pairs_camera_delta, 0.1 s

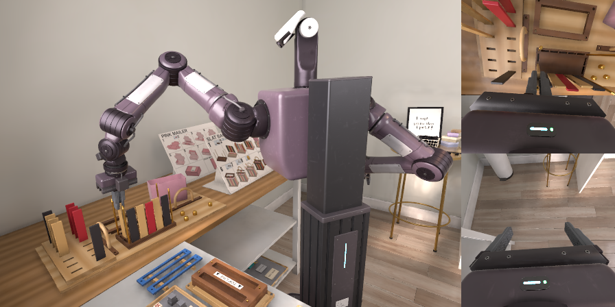R 638 136 1384, 44 53 73, 81 12 -58, 110. L -363 166 882, -10 90 42, 69 -24 68, 5. Base. Camera 542, -6 -96 -27

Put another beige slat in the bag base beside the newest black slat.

R: position x=+0 y=+0 z=+0 rotation rx=+0.0 ry=+0.0 rz=+0.1 | L: position x=+0 y=+6 z=+1 rotation rx=-0.1 ry=-0.1 rz=+0.1 grip=-5 | base forward=+0 left=+0 turn_left=+0.0
